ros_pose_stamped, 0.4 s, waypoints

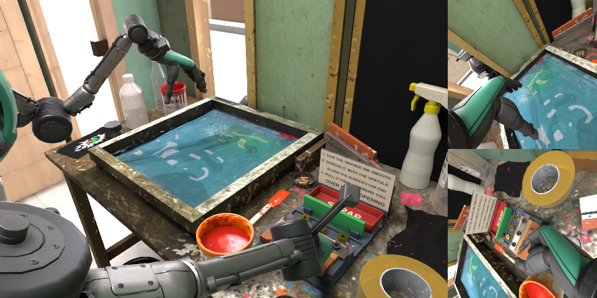R 492 -364 131, 38 88 -27, 46 -44 -77, 8, tips 15 30 124, 15 61 125, 6 43 74, -10 40 65, -21 39 59. L 555 125 234, 0 0 -100, -100 0 0, 96, tips 15 12 123, 21 -106 124, 4 -106 125, -13 -107 122, -28 -104 102. Base. Camera 118 -705 597, 48 72 -51, 81 -58 -7
right_pose: {position: {x: 0.4917, y: -0.3640, z: 0.1314}, orientation: {x: -0.792, y: -0.093, z: -0.301, w: 0.523}}
right_gripper: {position: 0.0077}
right_thumb: {thumb_x: 0.0153, thumb_y: 0.0297, thumb_z: 0.1239}
right_index: {index_x: 0.0155, index_y: 0.0614, index_z: 0.1249}
right_middle: {middle_x: 0.0064, middle_y: 0.0434, middle_z: 0.0737}
right_ring: {ring_x: -0.0099, ring_y: 0.0403, ring_z: 0.0652}
right_little: {little_x: -0.0212, little_y: 0.0387, little_z: 0.0590}
left_pose: {position: {x: 0.5554, y: 0.1250, z: 0.2342}, orientation: {x: 0.707, y: -0.707, z: -0.001, w: 0.000}}
left_gripper: {position: 0.0960}
left_thumb: {thumb_x: 0.0150, thumb_y: 0.0120, thumb_z: 0.1231}
left_index: {index_x: 0.0211, index_y: -0.1057, index_z: 0.1242}
left_middle: {middle_x: 0.0040, middle_y: -0.1062, middle_z: 0.1253}
left_ring: {ring_x: -0.0126, ring_y: -0.1069, ring_z: 0.1215}
left_little: {little_x: -0.0281, little_y: -0.1044, little_z: 0.1022}
base: {forward: 0.0000, left: 0.0000, turn_left: 0.000}

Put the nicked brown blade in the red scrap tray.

right_pose: {position: {x: 0.4736, y: -0.3625, z: 0.0908}, orientation: {x: -0.732, y: 0.184, z: -0.306, w: 0.581}}
right_gripper: {position: 0.0093}
right_thumb: {thumb_x: 0.0153, thumb_y: 0.0291, thumb_z: 0.1244}
right_index: {index_x: 0.0153, index_y: 0.0645, index_z: 0.1254}
right_middle: {middle_x: 0.0059, middle_y: 0.0434, middle_z: 0.0743}
right_ring: {ring_x: -0.0099, ring_y: 0.0403, ring_z: 0.0665}
right_little: {little_x: -0.0212, little_y: 0.0387, little_z: 0.0601}
left_pose: {position: {x: 0.5559, y: 0.1245, z: 0.2338}, orientation: {x: 0.707, y: -0.707, z: 0.000, w: 0.000}}
base: {forward: 0.0001, left: -0.0003, turn_left: 0.000}
